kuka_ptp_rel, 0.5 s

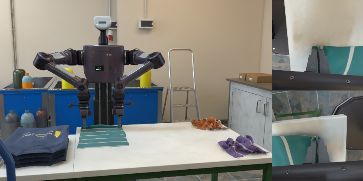R joints 90 36 -127 122 -57 -22 80, 331 -143 814, 7 0 -100, -100 0 -7, 3. L joints 91 22 -126 116 -57 -15 89, 328 85 814, 2 0 -100, 100 0 2, 3. Torso joints 756. Base. Camera 2176 -100 1349, -97 16 -16, 16 99 0

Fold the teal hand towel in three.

R: PTP_REL {A1 1.14, A2 0.68, A3 0.90, A4 0.21, A5 -1.07, A6 2.39, A7 -0.19}
R: GRIP(4.4)
L: PTP_REL {A1 1.06, A2 0.46, A3 0.83, A4 0.36, A5 -0.91, A6 1.68, A7 -0.03}
L: GRIP(3.9)
